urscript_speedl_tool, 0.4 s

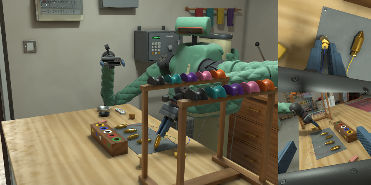R -147 258 1717, 23 7 -97, -97 0 -23, 110. L 92 465 1180, -48 84 -26, -48 0 88, 13. Camera 537, 0 24 97, 100 0 0

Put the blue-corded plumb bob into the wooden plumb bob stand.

speedl(in_tool([0.000, 0.000, 0.000, 0.00, 0.00, 0.00]), a=5) # right
rq_move(0) # right
speedl(in_tool([0.126, 0.031, -0.106, -0.02, 0.01, 0.04]), a=5) # left
rq_move(229) # left
